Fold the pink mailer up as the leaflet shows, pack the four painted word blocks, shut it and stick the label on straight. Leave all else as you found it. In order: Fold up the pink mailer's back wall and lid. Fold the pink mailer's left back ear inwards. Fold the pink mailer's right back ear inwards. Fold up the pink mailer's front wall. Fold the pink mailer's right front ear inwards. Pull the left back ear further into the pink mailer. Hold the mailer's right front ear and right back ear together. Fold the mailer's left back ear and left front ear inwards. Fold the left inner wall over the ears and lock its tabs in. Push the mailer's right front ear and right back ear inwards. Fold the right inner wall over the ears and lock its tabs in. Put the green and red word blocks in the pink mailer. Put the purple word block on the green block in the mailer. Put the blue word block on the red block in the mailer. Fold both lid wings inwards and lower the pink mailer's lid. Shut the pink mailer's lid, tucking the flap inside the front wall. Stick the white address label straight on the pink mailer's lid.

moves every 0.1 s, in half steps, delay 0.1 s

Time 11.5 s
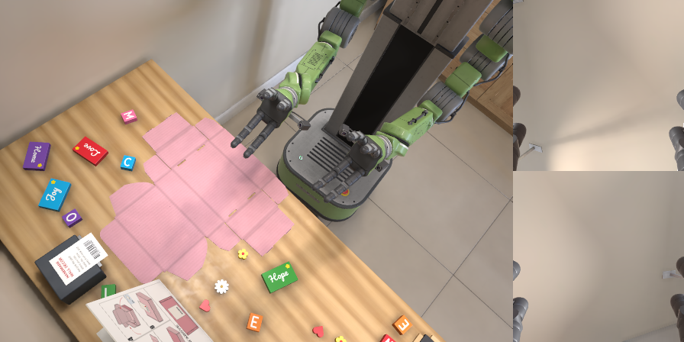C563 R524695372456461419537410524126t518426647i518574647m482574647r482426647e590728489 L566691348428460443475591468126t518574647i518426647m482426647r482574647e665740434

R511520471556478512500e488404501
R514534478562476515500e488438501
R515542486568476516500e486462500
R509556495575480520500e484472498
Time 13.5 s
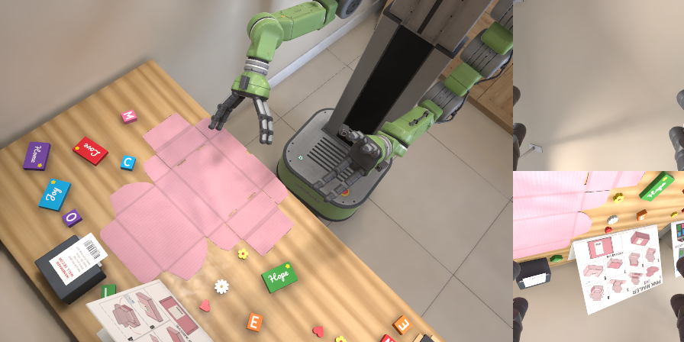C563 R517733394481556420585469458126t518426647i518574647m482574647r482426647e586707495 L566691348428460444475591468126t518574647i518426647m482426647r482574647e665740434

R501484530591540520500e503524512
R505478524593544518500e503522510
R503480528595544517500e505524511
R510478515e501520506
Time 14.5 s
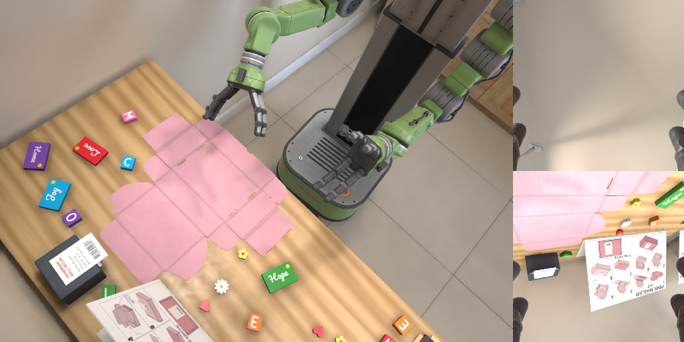C563 R514734399478557420587475458126t518426647i518574647m482574647r482426647e588708498 L566691348428460443475591468126t518574647i518426647m482426647r482574647e665740434

Re496518500
Re498510500
Re498510500
R502498502500500500500
L498498504498502498500
L493496509495504494500
L484494516491508491500
L474496523486512483500
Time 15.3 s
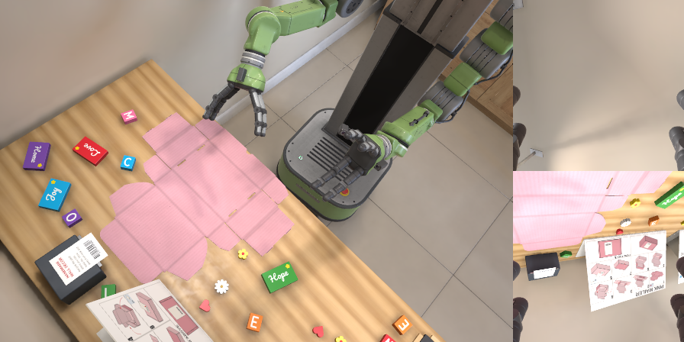C563 R514734400478557420587475458126t518426647i518574647m482574647r482426647e588708498 L564690350425461447477591466126t518574647i518426647m482426647r482574647e664739433

L467498530481514476500
L461504533479518470500
L460512535476520464500e484496482
L462524535475520457500e484496480
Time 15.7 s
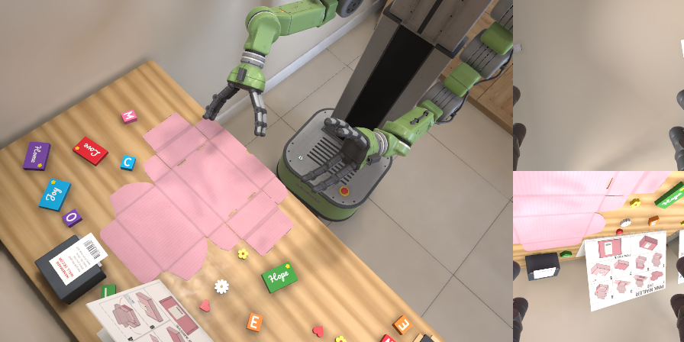C563 R514734400478557420587475458126t518426647i518574647m482574647r482426647e588708498 L555692357412471462491588454126t518574647i518426647m482426647r482574647e662738431

L467540530474520449500e483492478
L476552523474518445500e483488476
L489564511475516438500e481486476
L504572500476510434500e481484474
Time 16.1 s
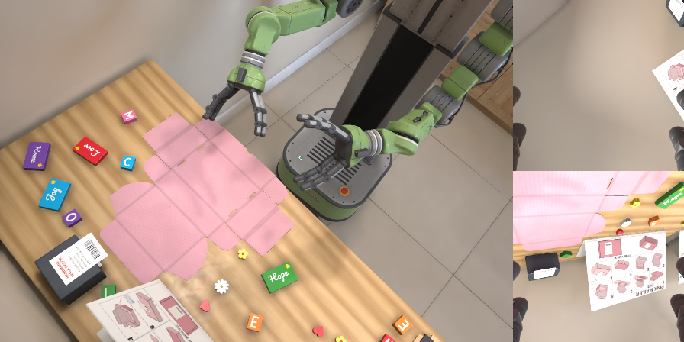C563 R514734400478557421587475458126t518426647i518574647m482574647r482426647e588708498 L549706362403507477521574436126t518574647i518426647m482426647r482574647e659736426

L522576485478506432500e481484474
L539574473482502432500e481484472
L556570463484496431500e481482472
L569562456484492433500e481482474
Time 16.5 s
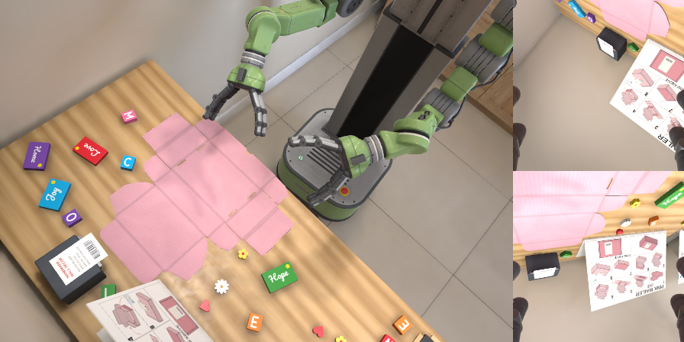C563 R514734399478557421587475458126t518426647i518574647m482574647r482426647e588708498 L557721356414543474547551428126t518574647i518426647m482426647r482574647e656733422

L581552453487488437500e483482476
L587538454487486441500e483484478
L588526458490486447500e486484479
L580514463493486455500e486486481
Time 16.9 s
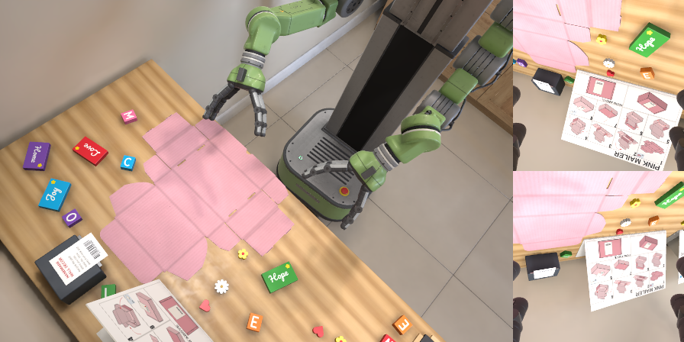C563 R514734399478557421587475458126t518426647i518574647m482574647r482426647e588708498 L575730346441571462569520430126t518574647i518426647m482426647r482574647e654731417

L571508470494486462500
L556502478495488470500
L541500485496492478500
L523498493499496488500
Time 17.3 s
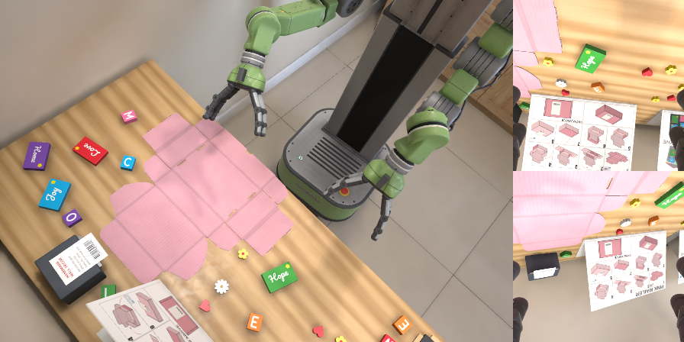C563 R514734399478557421587475458126t518426647i518574647m482574647r482426647e588708498 L588732340461580455577501436126t518574647i518426647m482426647r482574647e652728415

hold
hold
L500500502
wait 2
L502498504
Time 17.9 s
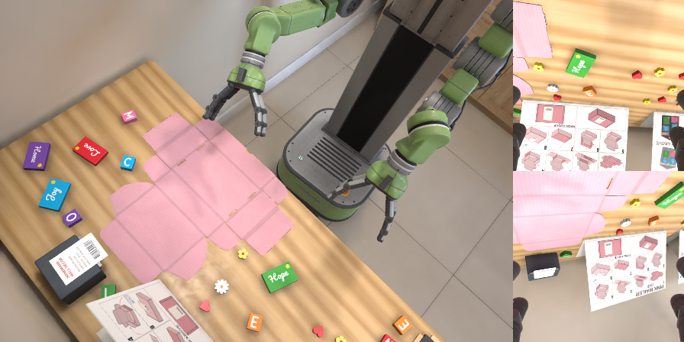C563 R514734399478557421587475458126t518426647i518574647m482574647r482426647e588708498 L589732340462581455577500436126t518574647i518426647m482426647r482574647e652728415

hold
hold
hold
B503498499
B510494497
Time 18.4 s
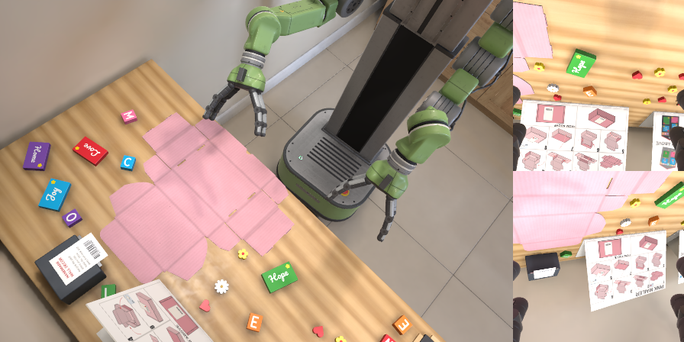C563 R514734400478557421587475458126t518426647i518574647m482574647r482426647e587708498 L589732340462581455577500436126t518574647i518426647m482426647r482574647e652728415

B521488494
B531481491
B540476489
B547472487
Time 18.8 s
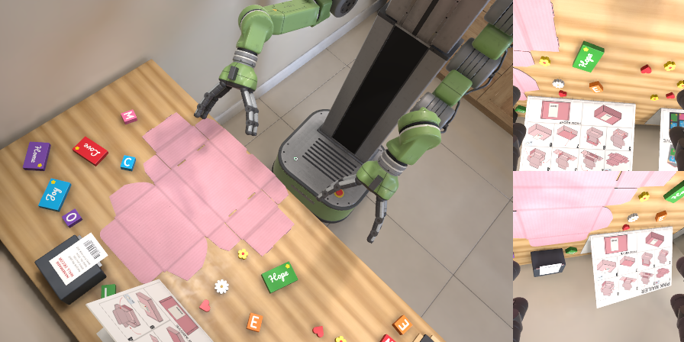C563 R500733398476556421586475456126t518426647i518574647m482574647r482426647e574708494 L573731338461581456575501434126t518574647i518426647m482426647r482574647e637728411

B551469485
B552467485
B552468485
B549470486
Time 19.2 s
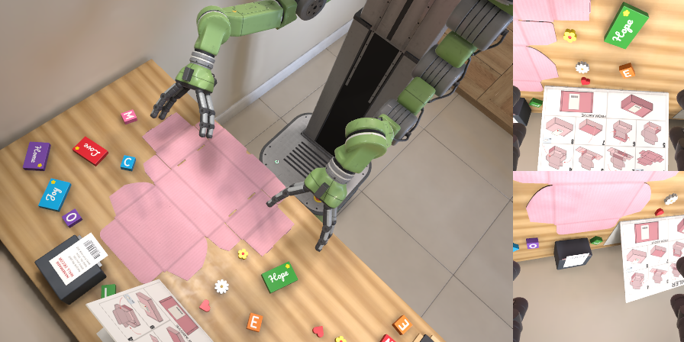C563 R474734397473557422585475453126t518426647i518574647m482574647r482426647e551708490 L545732333460581458573500432126t518574647i518426647m482426647r482574647e609728403

B544473487
B537478489
B529483491
B518489495
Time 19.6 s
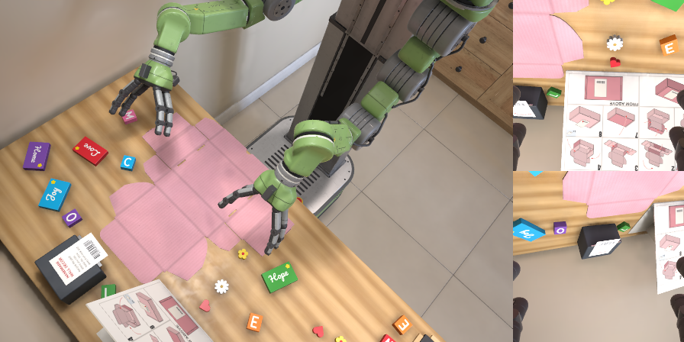C563 R449734397470557423583475450126t518426647i518574647m482574647r482426647e533708487 L517732331458581459570500429126t518574647i518426647m482426647r482574647e589728399

B508495498
hold
hold
R504498500
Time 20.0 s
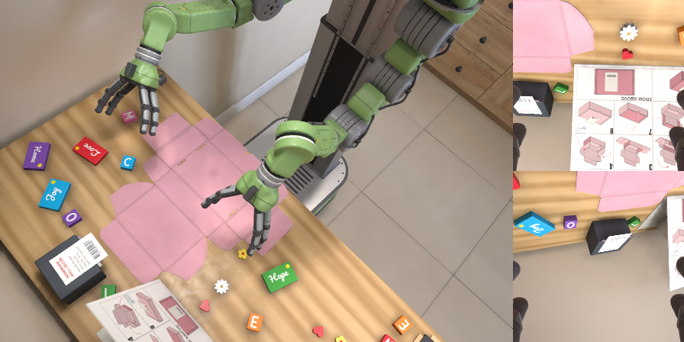C563 R447734397470556423583475449126t518426647i518574647m482574647r482426647e531708487 L515732331458581459570500429126t518574647i518426647m482426647r482574647e586728398

hold
hold
hold
hold
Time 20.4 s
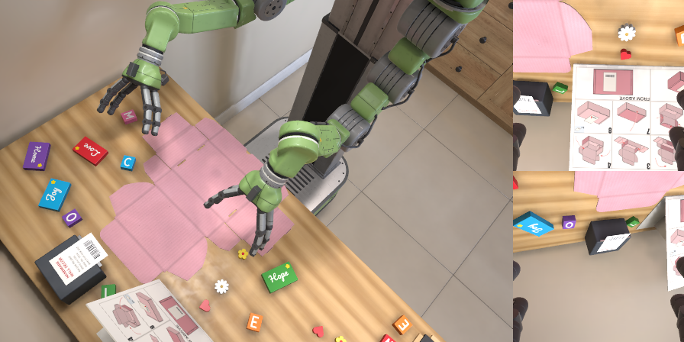C563 R447734397470557423582475449126t518426647i518574647m482574647r482426647e531708487 L515732330458581459570500429126t518574647i518426647m482426647r482574647e586728398

hold
hold
hold
hold
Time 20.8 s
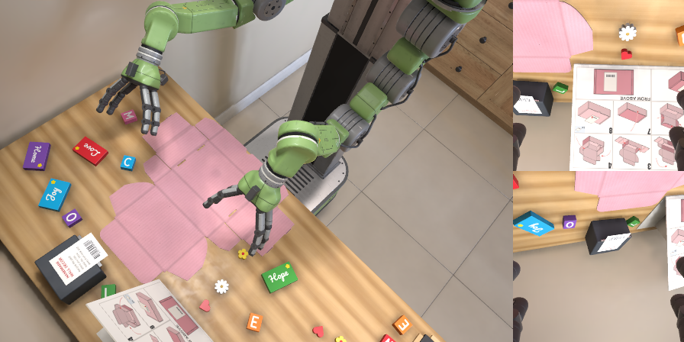C563 R447734397470556423583475449126t518426647i518574647m482574647r482426647e531708487 L516732331458581459570500429126t518574647i518426647m482426647r482574647e586728398

R501498494498500502500
R503494488494498503500
R506488479489496505500
R509484469483496508500
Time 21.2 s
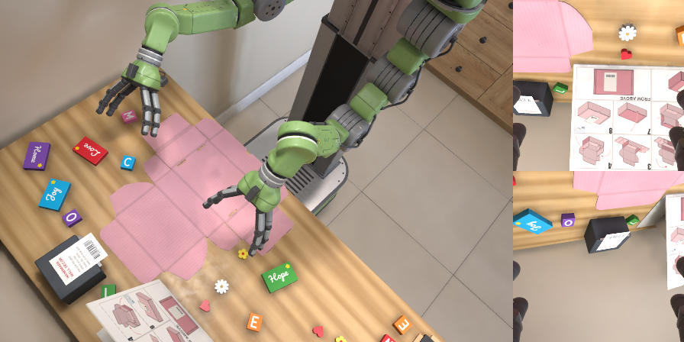C563 R447733395470554422583475451126t518426647i518574647m482574647r482426647e531709486 L515732330458581459570500429126t518574647i518426647m482426647r482574647e586728398

R510482461479498510500
R509478455475498513500
R511474452471500513500
R511470452467502514500
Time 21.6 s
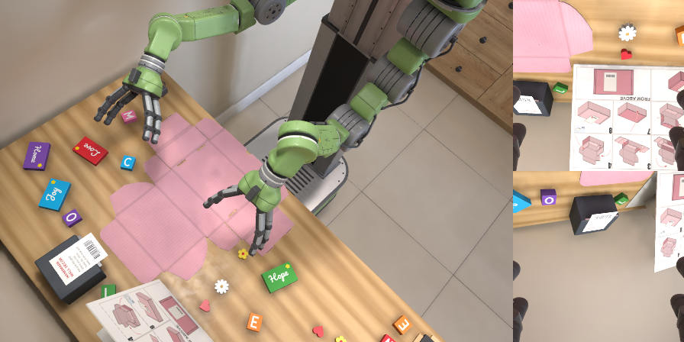C563 R449728384467536413586474457126t518426647i518574647m482574647r482426647e531712485 L515732330458581459570500429126t518574647i518426647m482426647r482574647e586728398

R509466457463506512500e506520495
R506466463463510510500
R503472472461516508500
R498480480460522505500
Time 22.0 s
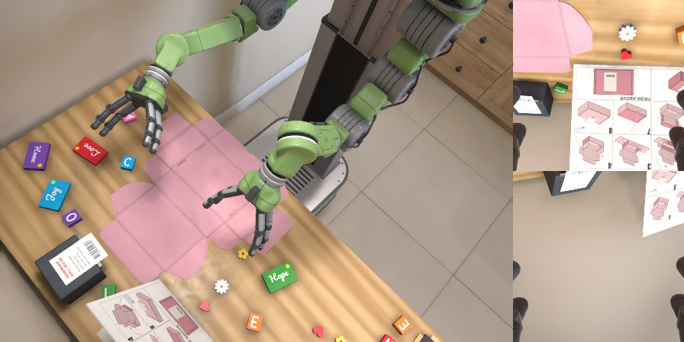C563 R450721377461514409586471458126t518426647i518574647m482574647r482426647e533717485 L515732330458581459570500429126t518574647i518426647m482426647r482574647e586728398

R493492493464528498500e512532497
R489508505469532493500e512528497
R484530518475538489500
R483552528480544482500e514536498
